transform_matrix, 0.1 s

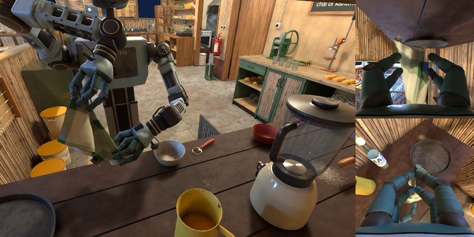R 543 -121 1192, 49 -50 -71, -71 -71 0, 0, tips 19 -7 132, 19 8 132, -19 6 132, -19 -8 132. L 532 -61 992, 11 -90 -42, 99 12 0, 51, tips 18 34 131, 19 -34 131, -19 -34 131, -19 34 131. Camera 1038 -49 1400, -80 33 -50, 37 93 2
right matrix: 0.504 -0.709 0.493 0.543 -0.504 -0.705 -0.498 -0.121 0.701 0.003 -0.713 1.192; gripper: 0.000; thumb: 0.019 -0.007 0.132; index: 0.019 0.008 0.132; middle: -0.019 0.006 0.132; ring: -0.019 -0.008 0.132
left matrix: -0.050 0.993 0.109 0.532 0.420 0.120 -0.900 -0.061 -0.906 0.000 -0.423 0.992; gripper: 0.051; thumb: 0.018 0.034 0.131; index: 0.019 -0.034 0.131; middle: -0.019 -0.034 0.131; ring: -0.019 0.034 0.131

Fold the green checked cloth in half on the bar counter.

right matrix: 0.505 -0.708 0.494 0.543 -0.503 -0.706 -0.498 -0.121 0.701 0.003 -0.713 1.192; thumb: 0.019 0.026 0.108; index: 0.019 -0.036 0.093; middle: -0.019 -0.036 0.093; ring: -0.019 0.036 0.093
left matrix: -0.050 0.993 0.109 0.532 0.420 0.120 -0.900 -0.061 -0.906 0.001 -0.423 0.992; gripper: 0.052
